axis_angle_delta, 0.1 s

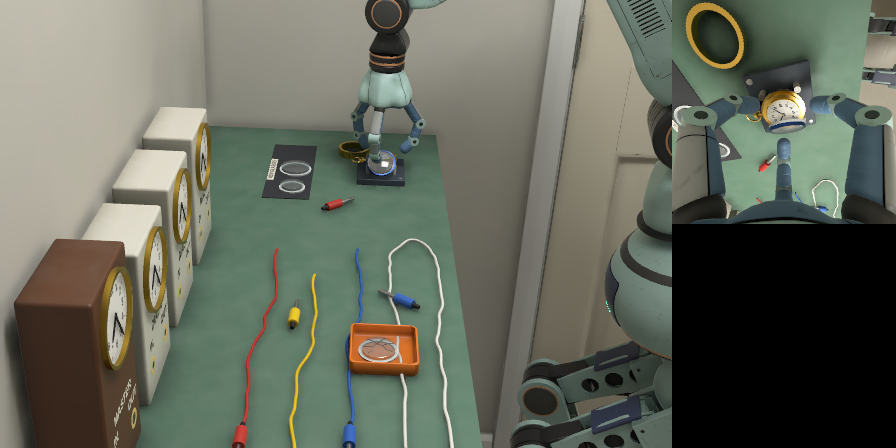R 457 30 48, 0 0 -100, -87 50 0, 62, tips 0 -39 142, 35 20 141, -33 19 140. Base. Camera 138 1488 678, 23 -86 -46, -96 -28 3

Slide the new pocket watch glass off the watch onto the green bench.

position: 0.5 -0.6 1.5; rotation: 0.00 0.00 -1.00 2.5; gripper: 6.4; thumb: 0.0 -0.2 0.0; index: 0.0 0.0 0.0; middle: -0.1 0.1 0.1
base: 0.0 0.0 0.0
